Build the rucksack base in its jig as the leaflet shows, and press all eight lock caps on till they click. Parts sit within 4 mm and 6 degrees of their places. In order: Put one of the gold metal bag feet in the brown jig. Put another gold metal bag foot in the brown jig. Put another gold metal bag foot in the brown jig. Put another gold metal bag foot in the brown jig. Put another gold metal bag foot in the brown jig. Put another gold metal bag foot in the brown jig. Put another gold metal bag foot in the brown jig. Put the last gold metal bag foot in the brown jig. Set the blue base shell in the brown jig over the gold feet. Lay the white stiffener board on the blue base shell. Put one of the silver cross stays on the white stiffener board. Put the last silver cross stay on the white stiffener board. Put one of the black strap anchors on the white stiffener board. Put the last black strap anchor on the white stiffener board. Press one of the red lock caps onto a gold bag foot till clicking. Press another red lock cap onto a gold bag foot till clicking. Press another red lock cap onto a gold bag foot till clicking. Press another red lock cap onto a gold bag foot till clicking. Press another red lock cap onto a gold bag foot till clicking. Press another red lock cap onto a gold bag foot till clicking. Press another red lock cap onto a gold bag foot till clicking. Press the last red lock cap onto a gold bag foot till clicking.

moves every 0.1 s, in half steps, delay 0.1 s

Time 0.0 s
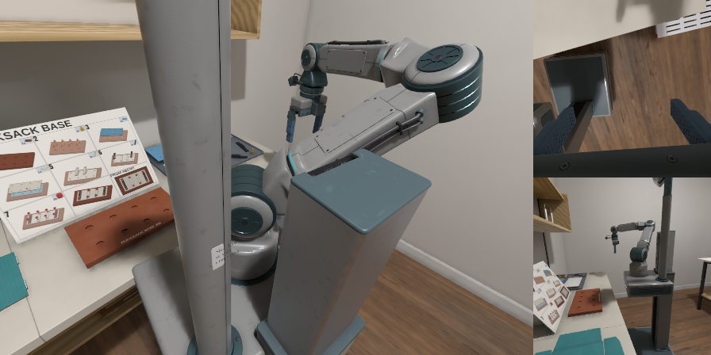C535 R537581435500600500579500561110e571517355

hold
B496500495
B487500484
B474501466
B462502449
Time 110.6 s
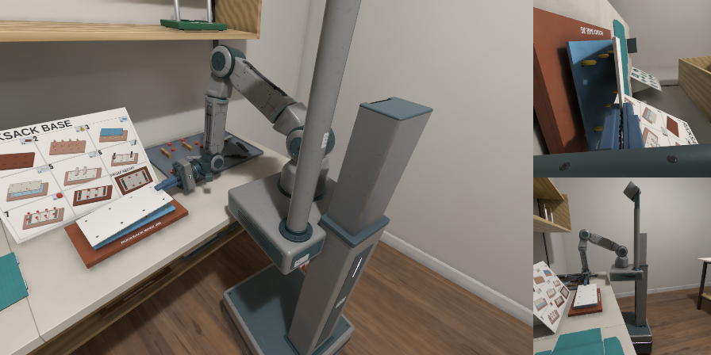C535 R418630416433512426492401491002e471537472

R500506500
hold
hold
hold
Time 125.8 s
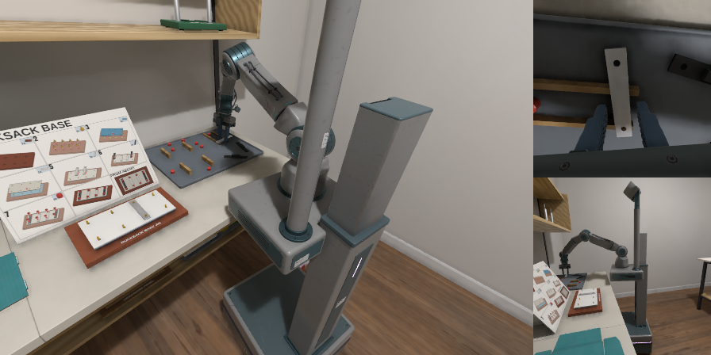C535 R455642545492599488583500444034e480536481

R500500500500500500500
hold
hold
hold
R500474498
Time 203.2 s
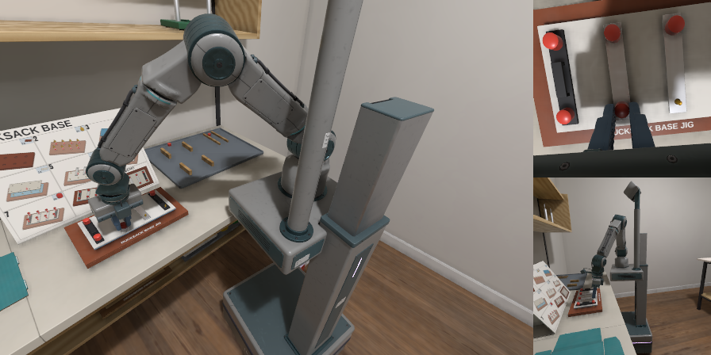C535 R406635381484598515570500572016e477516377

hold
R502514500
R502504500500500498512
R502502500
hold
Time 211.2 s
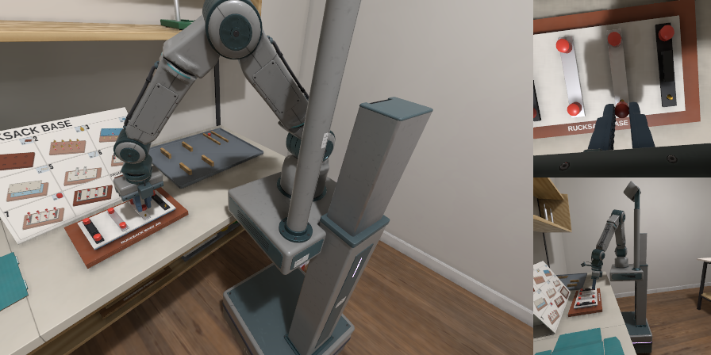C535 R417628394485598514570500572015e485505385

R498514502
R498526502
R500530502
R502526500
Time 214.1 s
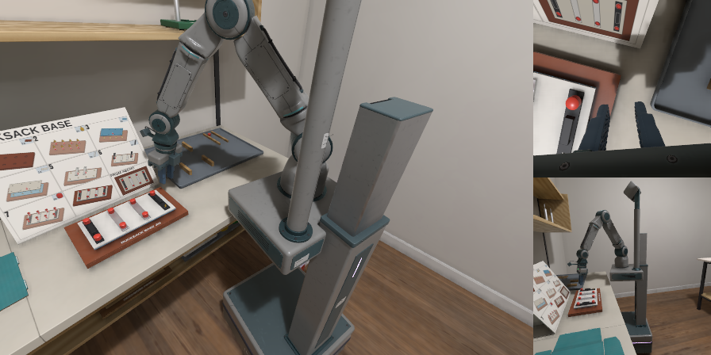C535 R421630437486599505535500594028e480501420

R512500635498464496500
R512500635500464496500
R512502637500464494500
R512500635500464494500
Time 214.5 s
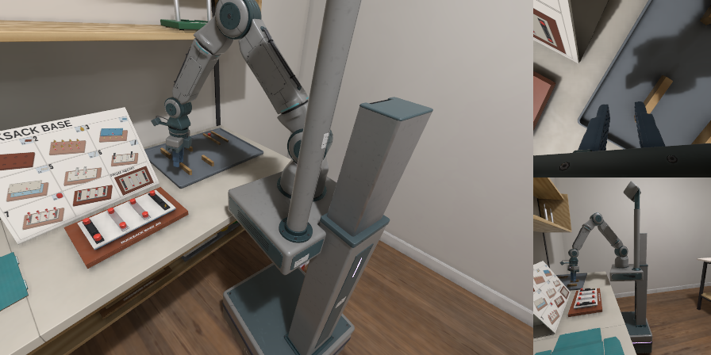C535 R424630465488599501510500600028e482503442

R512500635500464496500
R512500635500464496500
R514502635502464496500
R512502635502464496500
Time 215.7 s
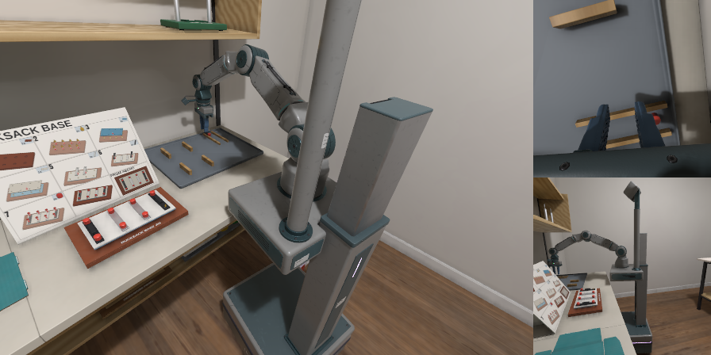C535 R432630549499600500437500578028e490537490

R506518581504480498500
R503526544502490500500
R501520518502496500500
hold
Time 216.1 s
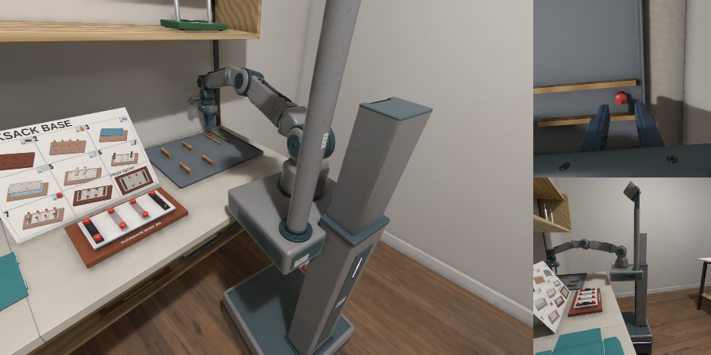C535 R434635563500600500428500569028e488557496

hold
R498498500
hold
R500502500
R500510498
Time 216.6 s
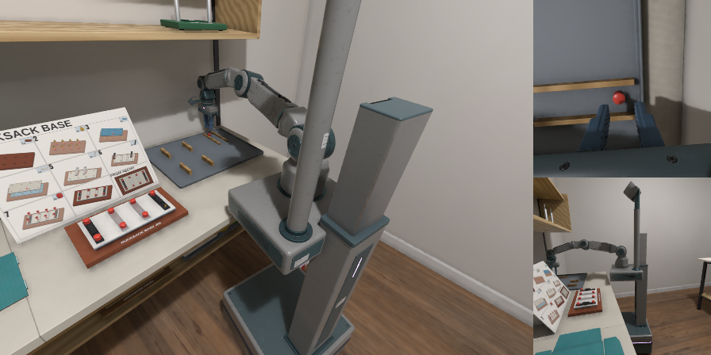C535 R434635564500600501428499569028e488558496

R502522496498500500500
R502532496
R500534498
R500530498
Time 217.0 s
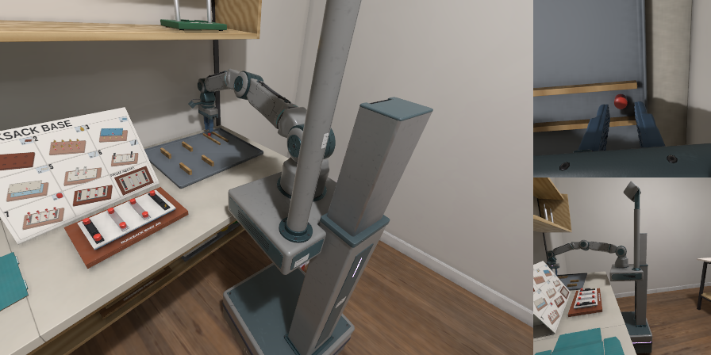C535 R434639563500600500428500569028e488560497

R500524498
R500516500
hold
hold
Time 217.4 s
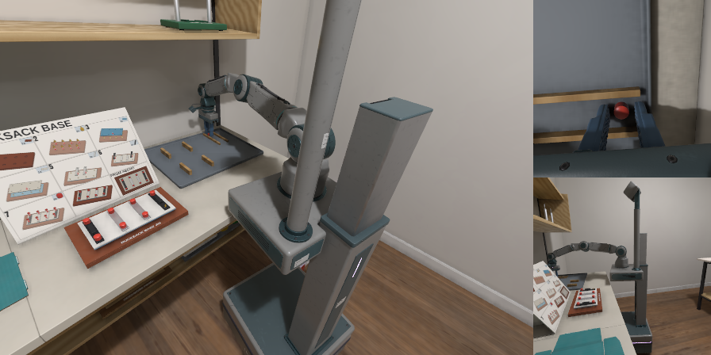C535 R434644563500600500428500569028e487563497

hold
R500498500500500502471
hold
hold
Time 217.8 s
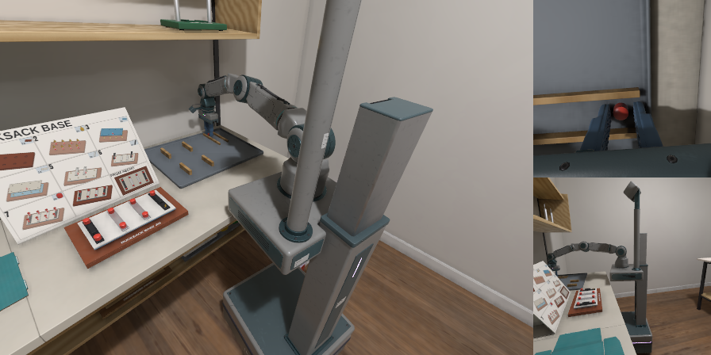C535 R434644563500600500428500569016e487563497

hold
hold
hold
R500476500
R500452494500502500500
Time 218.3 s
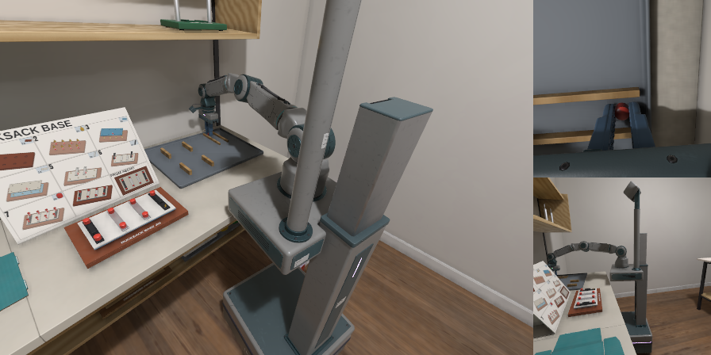C535 R434644563500600500428499569016e488563497

R500432468500506500500
R499434434500512500500
R498452400500518498500
R497476377498524498500
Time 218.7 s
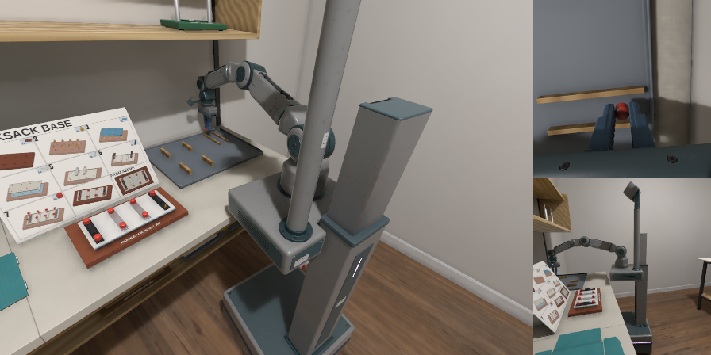C535 R434633557499600501431499572016e490547494

R496492367498526500500
R498496367498526500500
R498494367498524498500
R498494367498524498500
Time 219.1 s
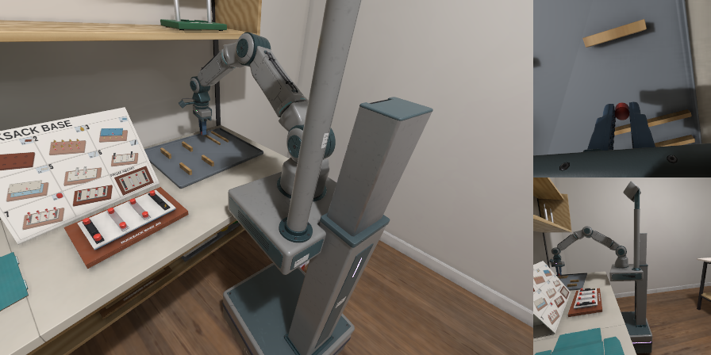C535 R433630531499600501445499583016e491525482

R498494369498524500500
R498494369498524500500
R498494369498524500500
R498494369500526498500
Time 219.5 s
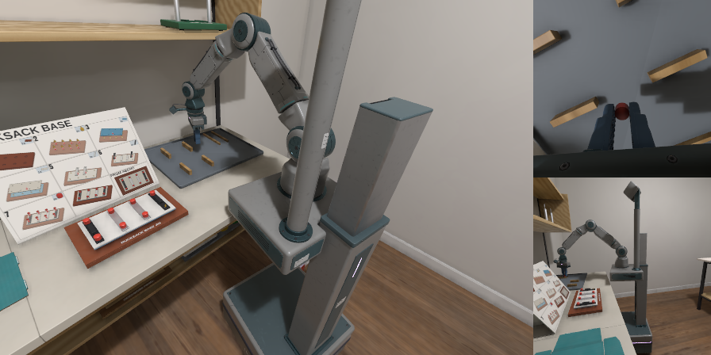C535 R432628504500600500460500592016e489513469

R498494369500526498500
R496494369498524500500
R498494369498524500500
R498494369498524500500
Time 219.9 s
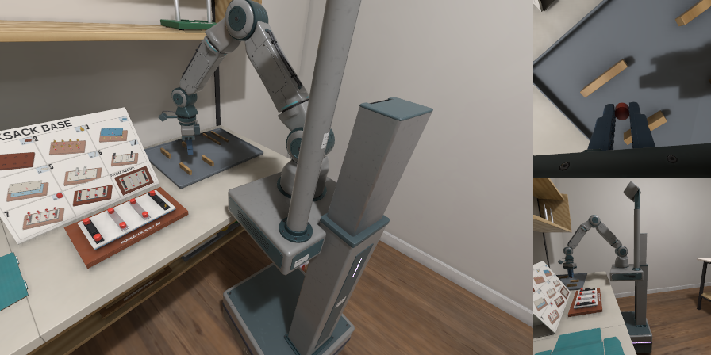C535 R431627477500600500477500597016e487505453

R498494369500526500500
R498494371500526498500
R498494369498524498500
R498494369498524500500
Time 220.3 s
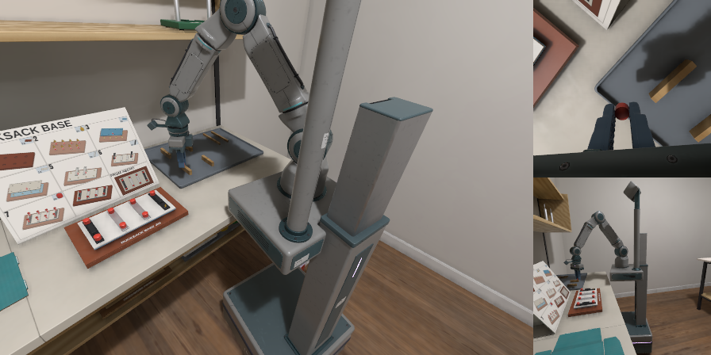C535 R430626450500600500495500600016e485500438

R498494369500526500500
R498494371500526500500
R497498379498522500500
R496502395498520500500
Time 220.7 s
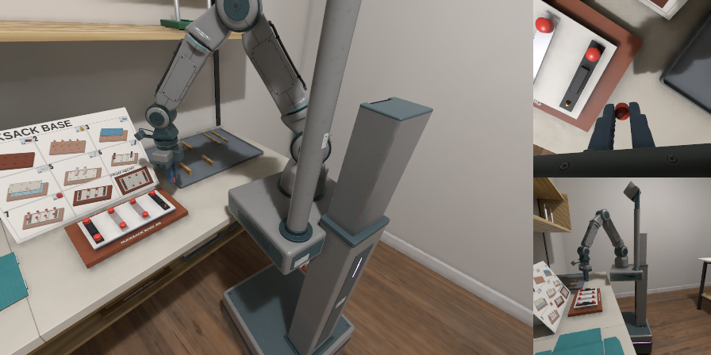C535 R429625423500600500513500599016e484498423

R498512426498514500500
R499522456500508500500
R501518482500504500500
hold
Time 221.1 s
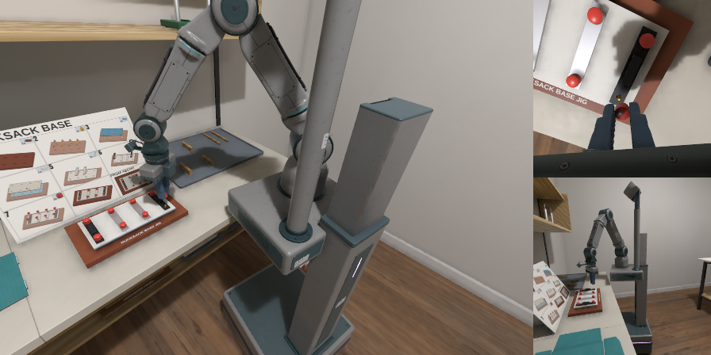C535 R428627406500600500524500597016e482499414

R500500500
R500500502
hold
hold
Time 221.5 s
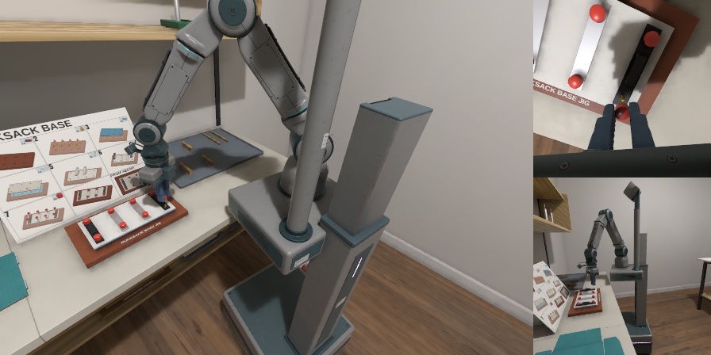C535 R428628406500600500524500597016e482500414

R500514502
R498528502
R498532502
R500528502
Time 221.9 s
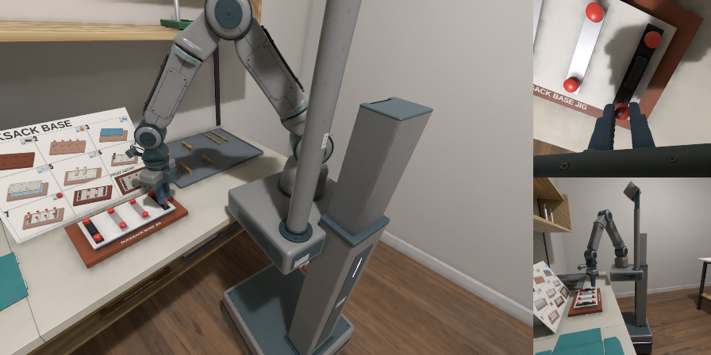C535 R428632406500600500524500597016e480501414

R502526502
R502526500
R500524500
R500528500
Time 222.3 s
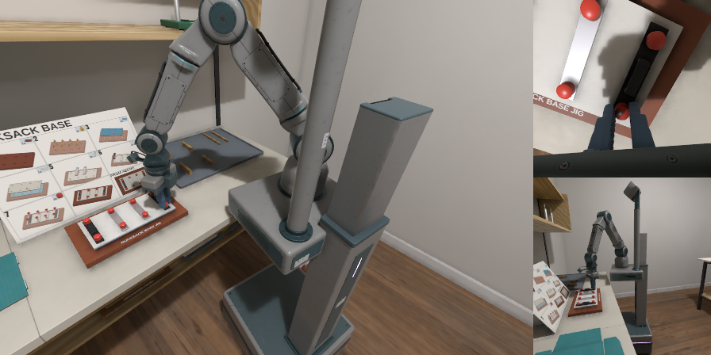C535 R428635406500600500524500597016e477504413

R502530500
hold
hold
R502514500
R500504500500500498512
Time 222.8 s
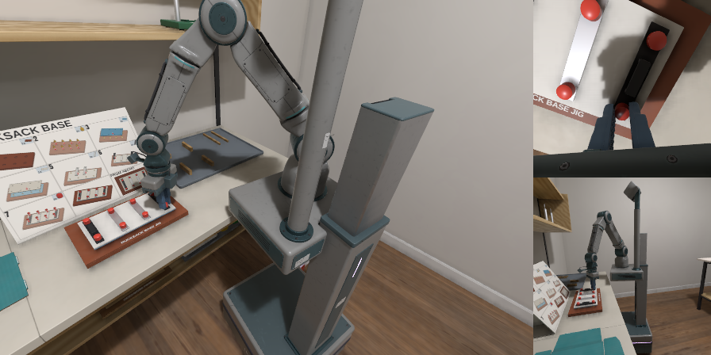C535 R428636406499600500524501597016e476504413

R500502500
hold
hold
R500494500
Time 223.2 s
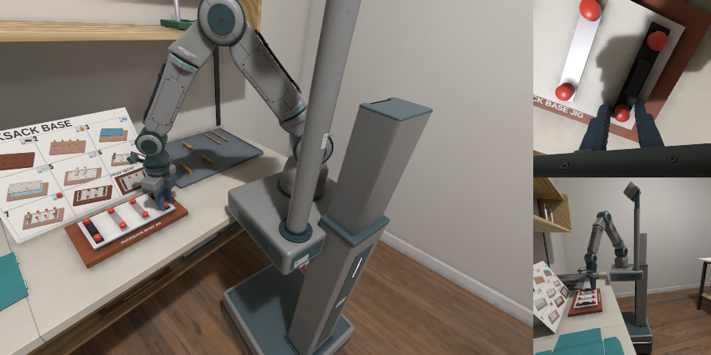C535 R428636406500600500524500597028e476504413

R500474500
R500446500500500500522
R502412500e556456498
R500392500500500500530
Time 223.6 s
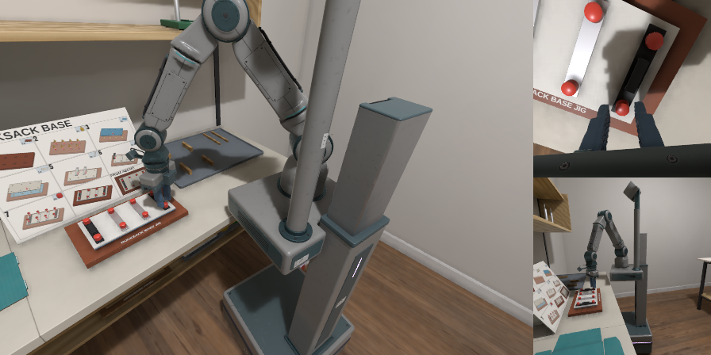C535 R428631406500600500524500597030e480501414

R500404500
R500432500
R500466500
hold
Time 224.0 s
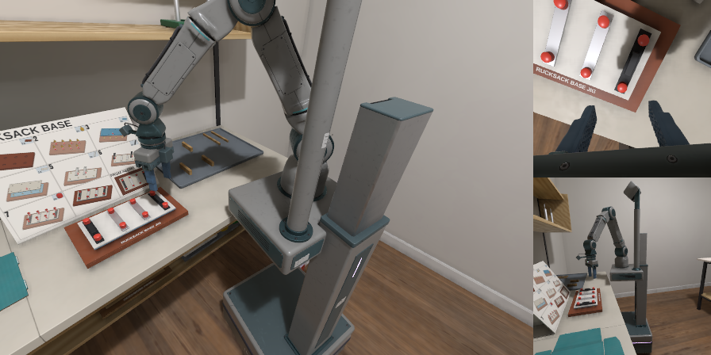C535 R428612406500600500524500597060e492493414

hold
hold
hold
hold
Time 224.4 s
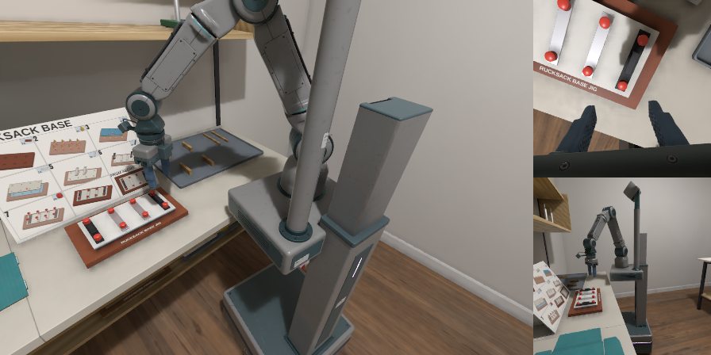C535 R428611406500600500524500597060e493493414

hold
hold
hold
hold
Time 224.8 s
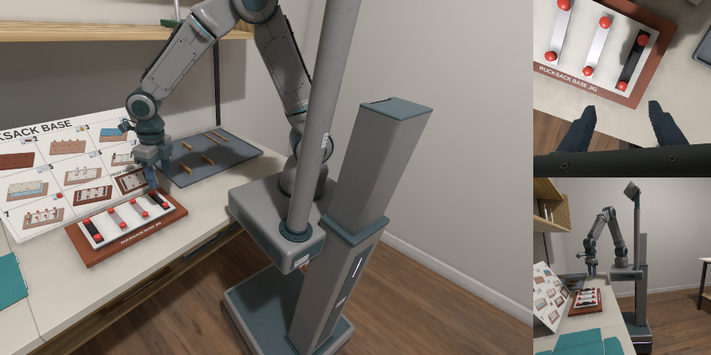C535 R428611406500600500524500597060e492493414

done
